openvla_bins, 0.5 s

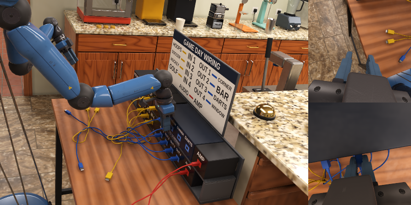R 48 101 1418, 6 86 51, 36 46 -81, 14. L -434 -225 1825, 47 82 32, -10 41 -91, 34. Base. Camera 1662, 14 -89 -44

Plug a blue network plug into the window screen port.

137 128 132 129 128 127 0 128 128 128 128 128 128 92 128 128 128
